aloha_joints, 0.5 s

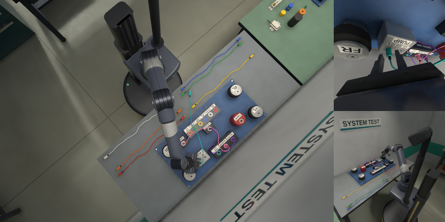R joints 28 58 51 37 61 -82, 693 -205 105, 45 36 -82, -62 78 0, 33. Torso joints 500. Base. Camera 466 -250 1370, -10 10 -99, 68 73 0
[0.491, 1.012, 0.882, 0.644, 1.071, -1.431, 0.30, 0.500, 0.000, 0.000, 0.000]

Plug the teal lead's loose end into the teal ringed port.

[0.505, 0.838, 0.844, 0.502, 1.240, -1.214, 0.30, 0.500, 0.000, 0.000, 0.000]
